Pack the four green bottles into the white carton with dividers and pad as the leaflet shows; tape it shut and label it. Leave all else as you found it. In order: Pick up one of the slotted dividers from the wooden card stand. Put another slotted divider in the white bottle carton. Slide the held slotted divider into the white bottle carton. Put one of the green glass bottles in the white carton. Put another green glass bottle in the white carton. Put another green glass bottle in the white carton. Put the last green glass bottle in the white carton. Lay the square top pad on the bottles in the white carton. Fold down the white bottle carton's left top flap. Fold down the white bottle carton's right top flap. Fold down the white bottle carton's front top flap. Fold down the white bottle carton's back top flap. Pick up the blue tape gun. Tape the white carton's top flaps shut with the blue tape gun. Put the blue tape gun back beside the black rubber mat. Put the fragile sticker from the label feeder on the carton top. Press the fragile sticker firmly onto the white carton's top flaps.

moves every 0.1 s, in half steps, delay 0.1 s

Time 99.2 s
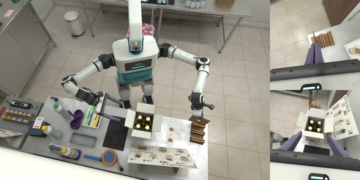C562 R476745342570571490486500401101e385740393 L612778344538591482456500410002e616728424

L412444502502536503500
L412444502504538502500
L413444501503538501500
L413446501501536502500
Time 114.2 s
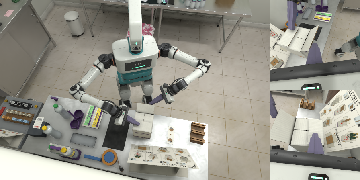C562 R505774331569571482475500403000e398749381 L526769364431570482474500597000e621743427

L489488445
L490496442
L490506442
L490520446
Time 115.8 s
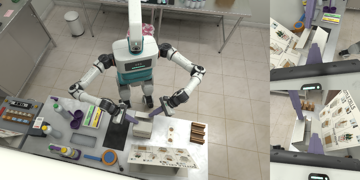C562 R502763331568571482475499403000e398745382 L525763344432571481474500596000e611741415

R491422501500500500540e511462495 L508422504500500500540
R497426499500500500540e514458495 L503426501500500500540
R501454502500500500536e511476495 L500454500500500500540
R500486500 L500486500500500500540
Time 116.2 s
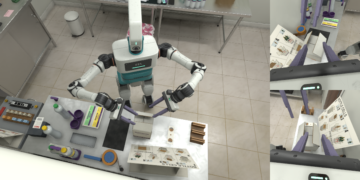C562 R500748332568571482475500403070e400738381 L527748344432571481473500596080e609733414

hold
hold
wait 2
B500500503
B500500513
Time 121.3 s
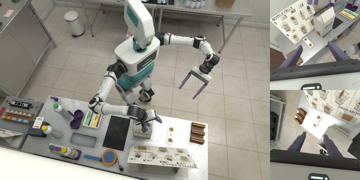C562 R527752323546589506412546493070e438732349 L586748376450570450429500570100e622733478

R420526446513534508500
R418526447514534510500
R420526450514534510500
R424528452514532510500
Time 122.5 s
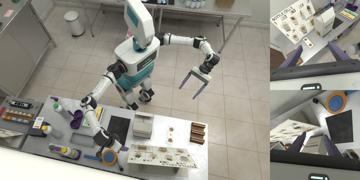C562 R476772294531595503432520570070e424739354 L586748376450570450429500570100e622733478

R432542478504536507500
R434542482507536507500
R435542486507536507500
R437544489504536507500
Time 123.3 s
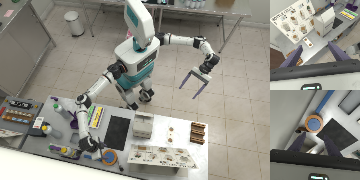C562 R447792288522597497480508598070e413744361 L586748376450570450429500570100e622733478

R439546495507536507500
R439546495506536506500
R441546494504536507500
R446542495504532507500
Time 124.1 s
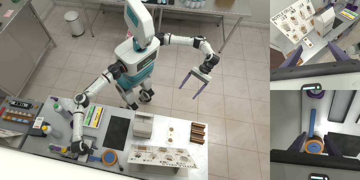C562 R427807286514599497520500598070e410746363 L586748376450570450429500570100e622733478

hold
R503536493
R505570489
R505576489
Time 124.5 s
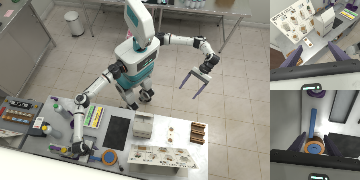C562 R428815285514599497520500598070e412747362 L586748376450570450429500570100e622733478

R504564492
R502552496
R503542498
R502524499
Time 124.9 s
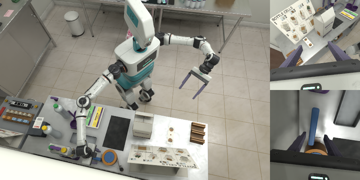C562 R428828284514599497519500598070e414749360 L586748376450571450429500570100e622733478

R500506500
hold
R498500501500500500460
R500500500500500500460
R500500500500500500460
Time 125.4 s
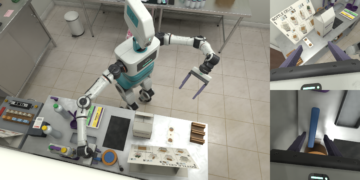C562 R428829284514599497519500598070e414749360 L586748376450571450429500570100e622733478

hold
R500500500500500500460
R500500500500500500460
hold
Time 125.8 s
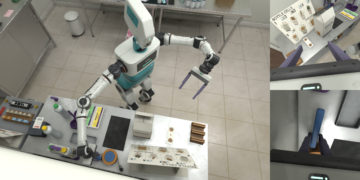C562 R428828284514599497520500598022e414749360 L586748376450571450429500570100e622733478

hold
R501496502 L496500493500500500505
R502472506 L473500463500494500500
R502446511 L447500429500488500512
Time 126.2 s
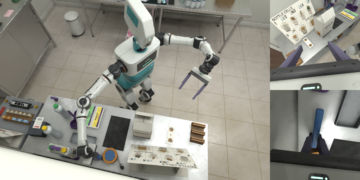C562 R428826285512599497519500598022e413749361 L584748372451570449428500569100e621732475

R503434512 L436500416500486500500
R502426511501498497500 L435500414500486500509
R503412505495492496500 L436500413499486498500
R503402501491486497500 L436498413499486498500
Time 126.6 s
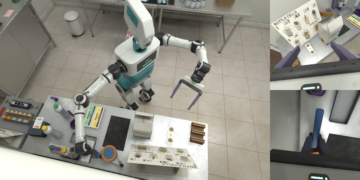C562 R429810286513599495516503599022e409746364 L569749353457571445421500561122e611728459

R500394500486482497500 L436498416499486498500
R501392497486482497500 L436500413497484499500
R501392497486482497500 L436498413498484501500
R502392496486480497500 L441498419498486501503
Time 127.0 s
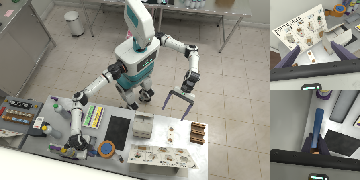C562 R428786286514598487502513599022e408745365 L554748334463571441415499553122e595724443

R502392496486480497500 L465500451
R503392498486480497500e522478483 L490498485
R506390498484480498500e525470483 L504498499497498499500
R508392497484482498500e526464485
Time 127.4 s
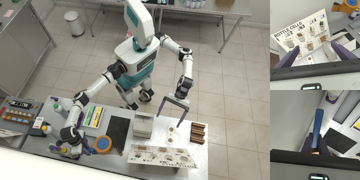C562 R429762285517596478486524596022e412740362 L550748328465571439413500550125e588723439

R509406496487484499500e525458488
R515418497487484499500e519454492
R519420499487482499500e514454503
R528412503484480498500e516448502
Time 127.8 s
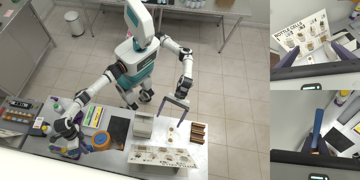C562 R431743285520593471473534590022e416730360 L550748327465571438413500549125e588724439

R538404503483478500500e521448503
R548410504479476502500e518456502
R553422503479474505500
R551438504477476508500
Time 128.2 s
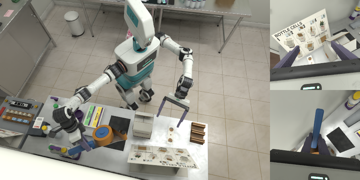C562 R441724285524589461456546577022e420721361 L550748328465571438413500549125e588724439

R551450504475478510500
R552458506476478511500
R557462505476478511500
R562464506476478511500
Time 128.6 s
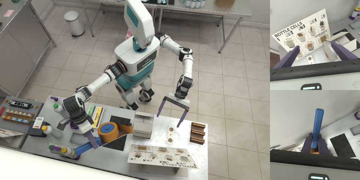C562 R453715286523582448439554558022e420721361 L550748327465571438413500549125e588724439

R568468507477478513500
R573474508477478513500
R576478509476478511500
R577482511476478511500
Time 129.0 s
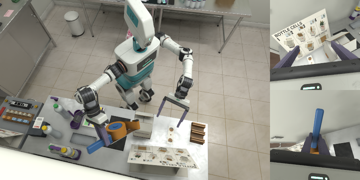C562 R469709287524573436425556536022e421721360 L550748327465571438413500549125e588724439

R580484511477476513500
R578484512477476513500
R576486512477478513500e506496498
R571486512477478513500e504496499
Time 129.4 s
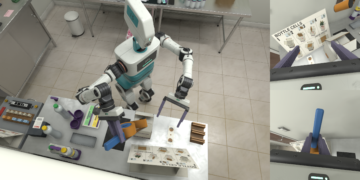C562 R487706289528563427415551512022e423721359 L550748327465571438413500549125e588724439

R567486513477478513500e506496498
R565486514476478514500
R562486516476478514500
R559488516477478513500
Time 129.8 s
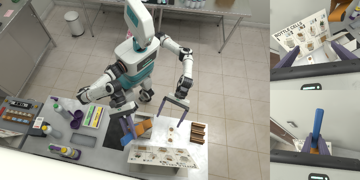C562 R501703292534551421410541488022e425720358 L550748327465571438413500549125e588724439

R558488519476478514500
R564486524473484518500
R572488531475490520500
R568490536475492520500
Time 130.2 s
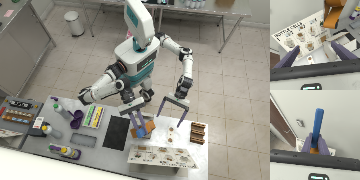C562 R516701297538540416408524470022e430718356 L550748327465571438413500549125e588724439

R553490536473492521500e522478500
R539492536473492521500e514480503
R531492539473492521500
R530494540474492522500
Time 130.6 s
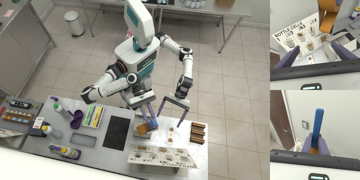C562 R526699306537527411408502462022e434714356 L550748327465571438413500549125e588724439

R530496540472492523500
R530494540471492522500
R526494535475492520500
R515496522486494512500
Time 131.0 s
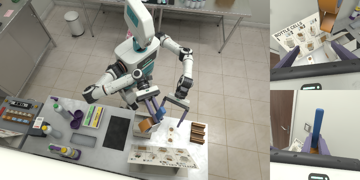C562 R532699314539515409412478458022e437712356 L550748327465571438413500549125e588724439

hold
R498498501
hold
R500498500498502501500
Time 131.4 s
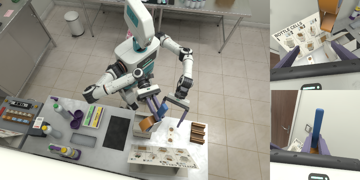C562 R533699315540514409413476458022e437712356 L550748327465571438413500549125e588724439

hold
B500500502
B500500509
B500500519
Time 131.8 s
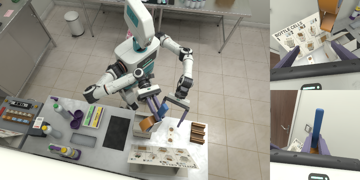C562 R534699315540514410413476458022e439711355 L551748328466571438413500548125e588724440

B500500529
R502498503498500501500 L504498502 B500500537
R502498503 B500500545
R502498503 B500500552
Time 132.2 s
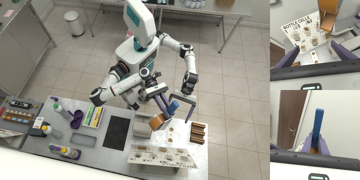C562 R552699320550514415418476448022e452711350 L567748335473571435408500538125e592724451

L501500502 B500500559
R501496502 B500500565
R501496502 B500500570
B500500574
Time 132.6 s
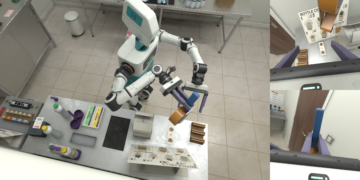C562 R581699334566514426430476433022e478711343 L593748352487571430402500519125e594724470

R499498503 B500500576
B500500578
B500500579
B500500578
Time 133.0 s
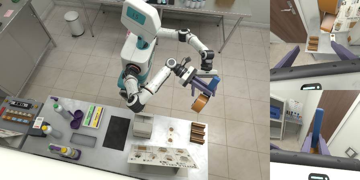C562 R612699359582514444448476418022e509711342 L619748379504571429400500495125e591724493

B500500576
B500500573
B500500570
B500500565
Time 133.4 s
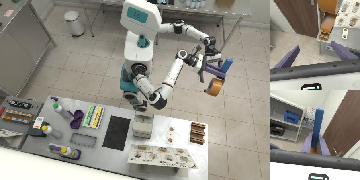C562 R635699388592514465468476408022e538711348 L637748409520571432404500472125e584724514

B500500558
B500500551
B500500544
R499498498 B500500537
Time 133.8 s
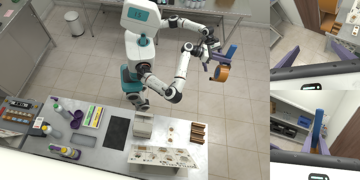C562 R646699412597514480484476404022e558711357 L646748433531570436410500457125e576724528

L499500498 B500500528
R498498497 B500500518
B500500509
R498498497 L498498497 B504500502
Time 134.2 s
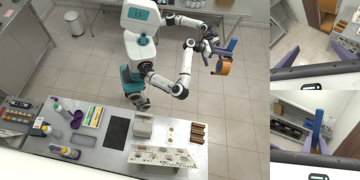C562 R650699421598514486490476404022e565711361 L648748442535571438413500451125e572724533

B514500500
L503502501 B528500500
R507502503 B540500500
B550500500
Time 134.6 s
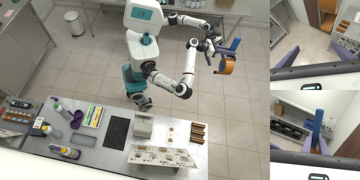C562 R660698423598514486490476403022e576712362 L658748444535571438413500451125e583723534

B557500500
B560500500
B559500500
B556500500
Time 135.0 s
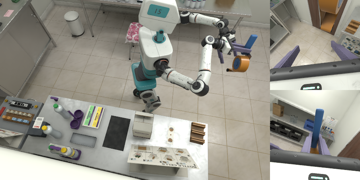C562 R686699428598514486490476404022e601711368 L684749449535571438413500451125e609724540

B549500500
B539500500
B527500500
B514500499
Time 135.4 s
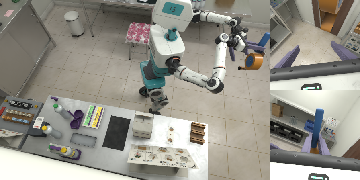C562 R705699432598514486490476404022e619712371 L703749453534571438413500451125e626724543

L494496499 B504500498
B499500494
B499500488
B500500481
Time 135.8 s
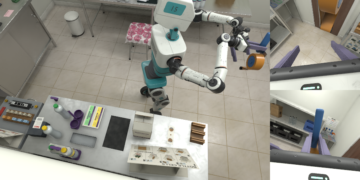C562 R704699429598514484488476404022e618711370 L702748450533571437412500453125e628724542

B501500475
R499498498 L499500498 B501500469
B500500463
R498498497 B500500457
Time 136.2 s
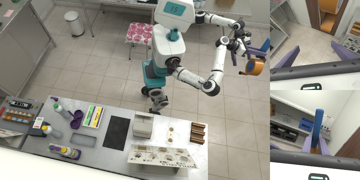C562 R698699415596514475479476405022e607712364 L698748436527571435408500462125e634724534

B500500452
B500500447
L499500498 B500500442
B501500438
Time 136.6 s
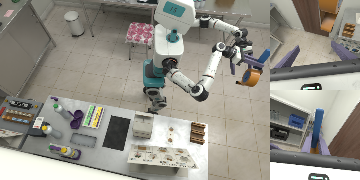C562 R685699391591514460464476410022e586712357 L689748412516571431403500477125e641724520

R497498499 B500500434
B500500430
B500500427
B500500424
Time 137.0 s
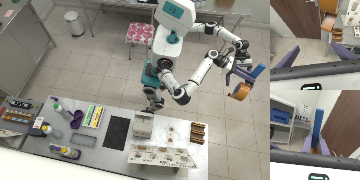C562 R662699365580514441445476420022e559712352 L670748384501571429400500499125e647724500

L500498500 B500500422
B500500420
B500500419
B500500418
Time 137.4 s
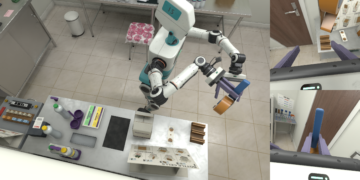C562 R629699341563514423427476436022e526712355 L642748358483571431403500524125e648723476

B500500417
B500500418
B500500419
B500500420
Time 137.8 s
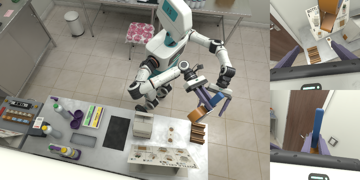C562 R591699327541514410413476457022e495712366 L608748339466571438412500548125e643723452

B500500421
B500500424
B500500427
B500500430
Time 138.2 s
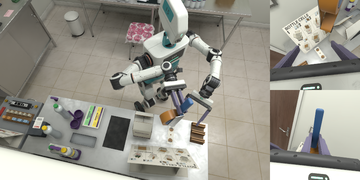C562 R553699322519514403405476478022e469712383 L572748330453571448426500567125e634723431

B500500433
B500500437
B500500441
B500500446
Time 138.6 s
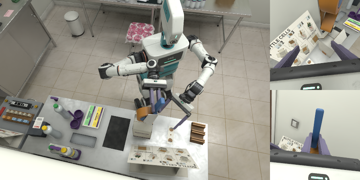C562 R521699325499514401403476498022e451712402 L541748330443571458441500581125e622723416

B500500451
L503500501 B500500457
R503498501 B500500463
B500500468
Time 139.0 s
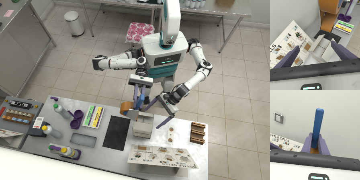C562 R500699331485514402404476511022e441712417 L521748333438571466452500588125e612723407

B500500474
B500500480
L503498501 B500500487
R504496499 B500500493
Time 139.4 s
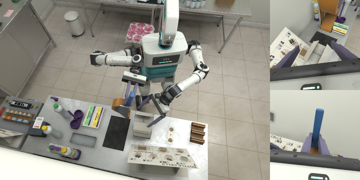C562 R490699335479514403405476517022e437712424 L511748335436571470458500591125e607723404

hold
L503500501
hold
L500500500
